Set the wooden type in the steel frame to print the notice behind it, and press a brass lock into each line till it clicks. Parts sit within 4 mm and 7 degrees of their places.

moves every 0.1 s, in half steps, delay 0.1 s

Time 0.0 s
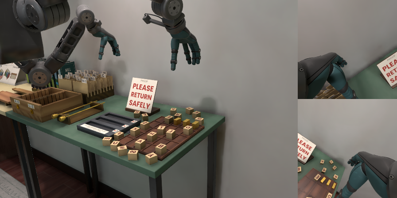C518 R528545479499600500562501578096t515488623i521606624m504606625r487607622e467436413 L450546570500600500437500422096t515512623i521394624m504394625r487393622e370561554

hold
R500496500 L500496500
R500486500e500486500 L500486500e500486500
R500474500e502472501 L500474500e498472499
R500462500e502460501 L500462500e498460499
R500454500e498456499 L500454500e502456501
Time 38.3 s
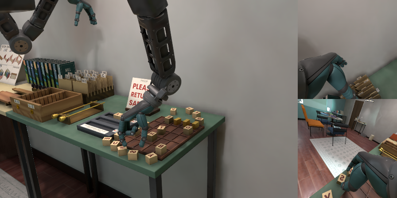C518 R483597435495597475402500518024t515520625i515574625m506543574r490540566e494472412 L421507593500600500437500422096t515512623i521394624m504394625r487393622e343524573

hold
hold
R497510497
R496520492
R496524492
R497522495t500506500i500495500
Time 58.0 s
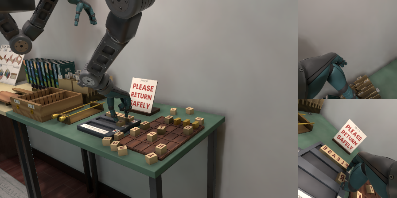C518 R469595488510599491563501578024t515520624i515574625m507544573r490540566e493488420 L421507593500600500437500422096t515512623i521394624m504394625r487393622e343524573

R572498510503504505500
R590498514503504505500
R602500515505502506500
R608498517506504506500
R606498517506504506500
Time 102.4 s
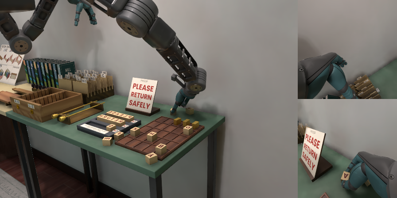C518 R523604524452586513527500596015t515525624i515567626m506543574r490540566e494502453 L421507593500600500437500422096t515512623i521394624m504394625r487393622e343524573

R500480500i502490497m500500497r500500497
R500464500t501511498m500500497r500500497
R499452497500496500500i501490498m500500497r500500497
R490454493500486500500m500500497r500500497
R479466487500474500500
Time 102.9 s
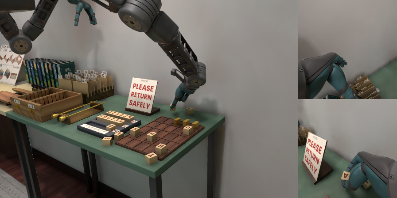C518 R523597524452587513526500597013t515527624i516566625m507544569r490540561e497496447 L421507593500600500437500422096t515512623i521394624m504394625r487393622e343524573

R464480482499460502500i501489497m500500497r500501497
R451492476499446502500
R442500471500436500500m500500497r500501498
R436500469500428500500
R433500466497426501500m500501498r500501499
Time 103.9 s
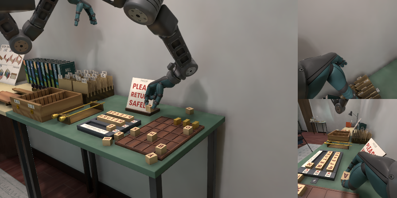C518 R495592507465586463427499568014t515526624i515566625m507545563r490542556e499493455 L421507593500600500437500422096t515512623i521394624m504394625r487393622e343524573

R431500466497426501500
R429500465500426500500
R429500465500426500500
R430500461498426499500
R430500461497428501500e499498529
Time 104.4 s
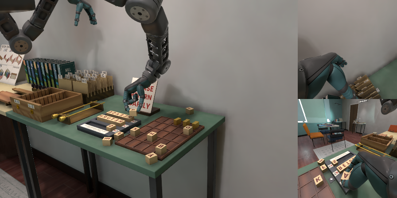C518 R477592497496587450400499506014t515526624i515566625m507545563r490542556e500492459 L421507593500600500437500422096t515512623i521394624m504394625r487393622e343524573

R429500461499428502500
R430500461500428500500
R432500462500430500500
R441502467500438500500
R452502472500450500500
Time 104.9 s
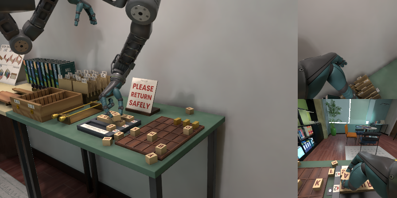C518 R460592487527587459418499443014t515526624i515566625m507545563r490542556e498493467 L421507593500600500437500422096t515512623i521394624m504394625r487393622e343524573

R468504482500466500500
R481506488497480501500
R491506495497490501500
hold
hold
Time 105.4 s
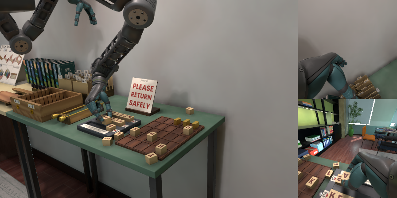C518 R452593483538587468438498421014t515526624i515566625m507545563r490542556e495496472 L421507593500600500437500422096t515512623i521394624m504394625r487393622e343524573

hold
R498500499501502498500
R496502501
R496512501
R500522500
R503524499
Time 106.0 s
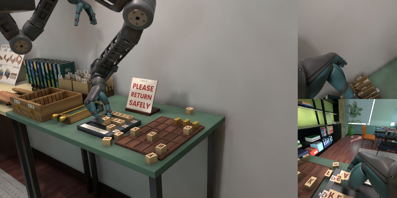C518 R452594483538587468438499422014t515526624i515566625m507545563r490542556e495497473 L421507593500600500437500422096t515512623i521394624m504394625r487393622e343524573

R504522499t500511497m500501499r499501499
R503518499
R503516499t500508498i501492498
R501510498t500503500i500497500m500499501r501499501
R500506500t501499500i500501500
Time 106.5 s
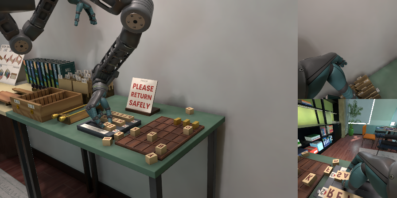C518 R452600482538587468438498422014t514526624i515566625m507546562r489543555e493500474 L421507593500600500437500422096t515512623i521394624m504394625r487393622e343524573

Rt501497500i500503500
Rt500496500i500504500
Rt500497500i500503500
Ri500502500m500499503r500499503
Ri500501500m500500506r500499505
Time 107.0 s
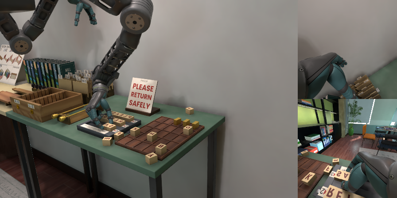C518 R452601482538587468438499422020t515522624i515570625m507544564r490542557e493500474 L421507593500600500437500422096t515512623i521394624m504394625r487393622e343524573

R500494500m500499507r500499505
R501484498i500501500m499500506r500499506
R503474497502500501500m499500505
R509470492505500506500m500500502
R519478481510498514500m500500502r500500501
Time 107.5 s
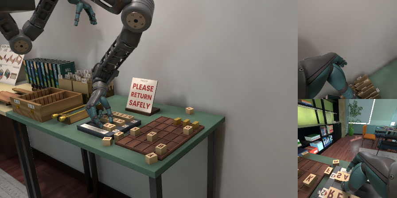C518 R453598482538587469438499422021t515522624i515572626m506543572r491540565e494498473 L421507593500600500437500422096t515512623i521394624m504394625r487393622e343524573

R529488469516498522500
R541496456523500533500
R550500449530500539500
R550508449528500536500
R541514456524498531500
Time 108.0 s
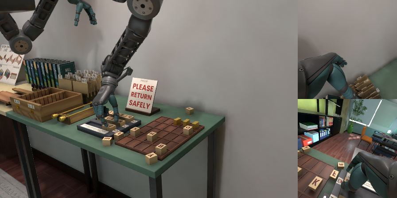C518 R460595474517597485438499421021t515522624i515572626m506543574r490540565e502487452 L421507593500600500437500422096t515512623i521394624m504394625r487393622e343524573

R526514470518498522500
R516510482512500514500
R507504492
R503502499501500503500
hold
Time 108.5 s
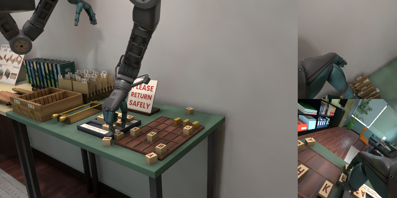C518 R467597468499600500438500421021t515522624i515572626m506543574r490540565e502481438 L421507593500600500437500422096t515512623i521394624m504394625r487393622e343524573

hold
R501506503
R501514503499498502500
R501518503
R499518502
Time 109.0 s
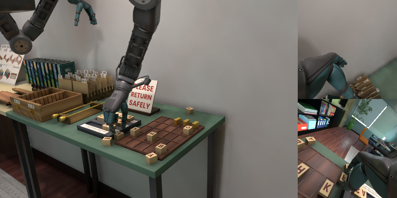C518 R467599468498600500439499421021t515522624i515572626m506543574r490540565e502482439 L421507593500600500437500422096t515512623i521394624m504394625r487393622e343524573

R500516500e500506515
R500512500t500505500i500494500
R502510501
Rt500505500i500494500
R498502499t500504500i500494500
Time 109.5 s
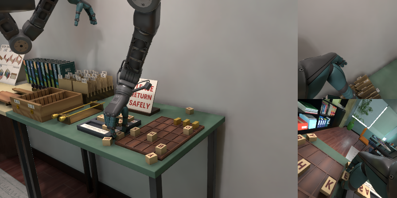C518 R467603468498600500439499421016t515525624i515568626m506543574r490540565e502484442 L421507593500600500437500422096t515512623i521394624m504394625r487393622e343524573

Rt500502499i500496499
Rt500507498i501492497m500500498r500500499
R500502500t501511497i502488496m500500497r500500497
R500500500t501512497i502490497m500500497
R500490500m500500497r500500497
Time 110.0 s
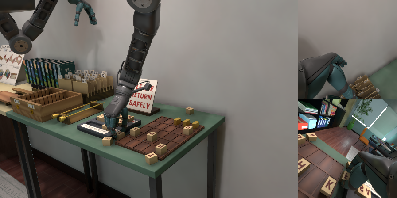C518 R467603468498600500439499421013t515526624i515565625m506543572r491540563e502485442 L421507593500600500437500422096t515512623i521394624m504394625r487393622e343524573

R500480500m500500497r500500497
R500470500m500500497
R500466500m500500497r500500497
R500470500
R500476500m500500497r500501497
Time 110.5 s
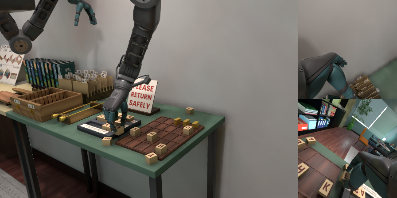C518 R467597468498600500439499421013t515527624i516566625m506543567r491540559e503481439 L421507593500600500437500422096t515512623i521394624m504394625r487393622e343524573

R496478505
R490478512
R476484522m500501498r499501499
R464494535500502500500
R451500550
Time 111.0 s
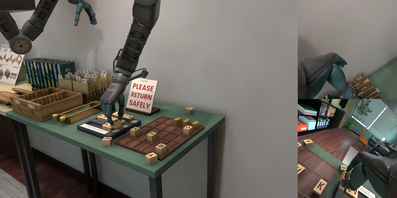C518 R463592471498600500439499421013t515527624i516566625m506544564r490542556e503479438 L421507593500600500437500422096t515512623i521394624m504394625r487393622e343524573

R442500557
R445500554e498524558
R455502544
R469504530501502498500
R480506517
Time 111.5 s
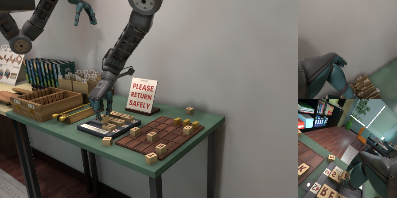C518 R450592484498600500438499421014t515527624i516566625m506544563r490542556e503486451 L421507593500600500437500422096t515512623i521394624m504394625r487393622e343524573

R491506508
hold
hold
hold
R500512500502502501500
R499522502504502501500
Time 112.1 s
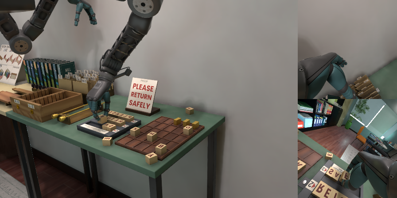C518 R448593486499600500438499422014t515527624i516566625m506544563r490542556e502487454 L421507593500600500437500422096t515512623i521394624m504394625r487393622e343524573

R500526500
R503522499
R503518497
R503516499t502508498i501492498r500501500
R500512500t500503500i500497500
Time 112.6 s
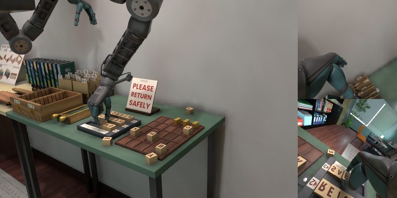C518 R449598486498600501437500422014t515527624i516566625m506544563r490542556e501490455 L421507593500600500437500422096t515512623i521394624m504394625r487393622e343524573

R500506500t500499500i500501500r500499500
Rt499497500i500503500r500499500
Rt500497500
R500502500
Ri500502500m500499504r500499503
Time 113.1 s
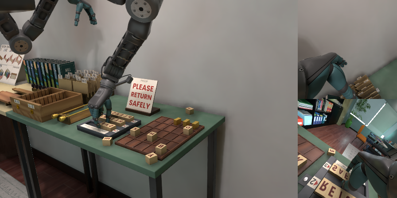C518 R449600486498600501437500422018t515524624i515569625m506544563r490542556e500491455 L421507593500600500437500422096t515512623i521394624m504394625r487393622e343524573

R500498500t500499500m500500506r500499505
R500492500m500500506r500499507
R500484500500502500500t500497500i500503500m500500506r500499506
R501474498500504500500m500500505
R502470492500508500500r500500502
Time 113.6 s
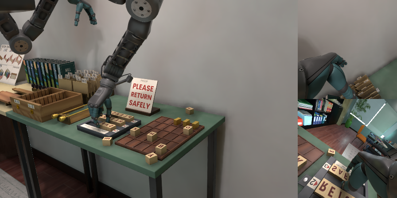C518 R449599486498600501437500422020t515523624i515571625m506544569r490540562e501490454 L421507593500600500437500422096t515512623i521394624m504394625r487393622e343524573

R505478483500520500500m500500502
R509490471498532499500r500500501
R513498458497546501500
R516500450500558500500
R516500442500566500500
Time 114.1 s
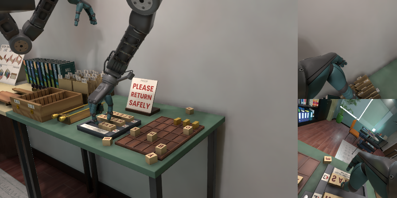C518 R451594480499600501421499439023t515520624i515574625m506544574r490540566e502485443 L421507593500600500437500422096t515512623i521394624m504394625r487393622e343524573

R517500440500568500500
R519502441500568500500
R518504443499566502500
R516510450499556502500
R512514462500544500500
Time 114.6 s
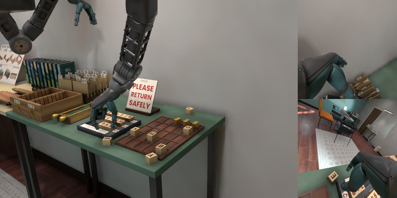C518 R456594465499600500400499496023t515520624i515574625m506544574r490540566e498475421 L421507593500600500437500422096t515512623i521394624m504394625r487393622e343524573

R508514475500532500500
R505510485502520501500
R502506492
R501502498
hold
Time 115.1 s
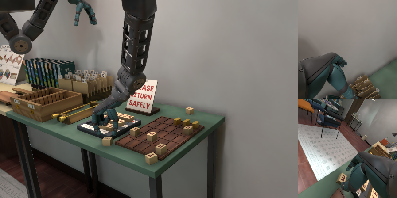C518 R458597458499600500403499523023t515520624i515574625m506544574r490540566e496472415 L421507593500600500437500422096t515512623i521394624m504394625r487393622e343524573

hold
R498508499
R497518501
R497524501
R500522500t500504500i500496500
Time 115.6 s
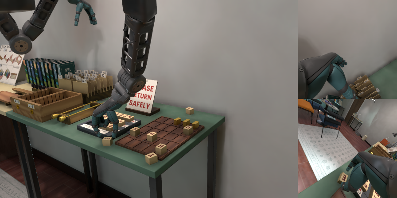C518 R458600459499600500402499522023t515520624i515574625m506544574r490540566e496473416 L421507593500600500437500422096t515512623i521394624m504394625r487393622e343524573

R502516501
R500510500t500504500i500496500
Rt500504500i500496500
Ri500496500
R500500500t500503500i500495500
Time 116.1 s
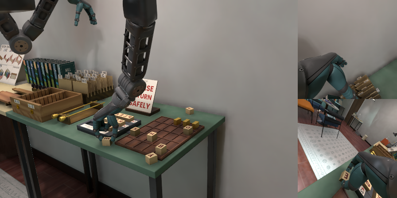C518 R458603459499600500402499522016t515525624i516569625m506544574r490540566e497476418 L421507593500600500437500422096t515512623i521394624m504394625r487393622e343524573

Rt500501500i500499500
R500498500t500505499i500495499m500500499r500500499
R500490500t501510498i501491498m500500497r500500497
R500480500t501511497i501489497
R500464500498502499500t500512497i501488497m500500497r500500497
R499452502498504499500m500500497r500500497
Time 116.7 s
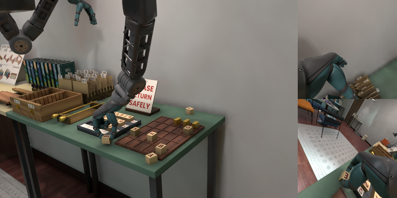C518 R458600459499600500402499522013t515527624i515566625m506544571r490540563e497474417 L421507593500600500437500422096t515512623i521394624m504394625r487393622e343524573

R498454508500514500500m500500497
R493468515500528500500t501511498m500500497r500501497
R488484524500546500500
R486494531500558500500m500500497r500501497
R484500537502568501500
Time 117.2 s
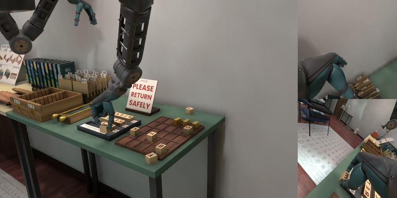C518 R456591462500600499411500546013t515527624i515566625m507544567r490541559e495467411 L421507593500600500437500422096t515512623i521394624m504394625r487393622e343524573

R484500539502572501500t501512497m500500497r500501498
R485500533500566500500
R486500531500556500500
R487500529500554500500m500501499r500501499
R485500535500562500500
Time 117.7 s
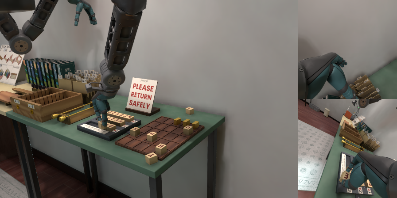C518 R453591471499600498452501588013t515527624i515566625m507544564r490542556e494468411 L421507593500600500437500422096t515512623i521394624m504394625r487393622e343524573

R484500539501570498500
R482498543501574498500
R482498543501576498500
R483500541501576498500
R485500539501574498500
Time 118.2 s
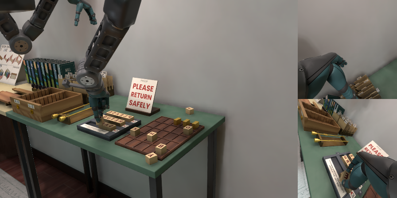C518 R448591481499600498516502599013t515527624i515566625m507545563r490543556e494477414 L421507593500600500437500422096t515512623i521394624m504394625r487393622e343524573

R487500536501564498500
R489502528501552498500
R494506519501538498500
R496506511501524498500
R498504506
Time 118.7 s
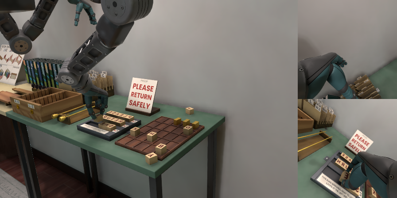C518 R445592488499600499560502580013t515527624i515566625m507545563r490543556e490493420 L421507593500600500437500422096t515512623i521394624m504394625r487393622e343524573

hold
hold
R500500500500500500500
R500502500
R502512501
R502522501501498503500
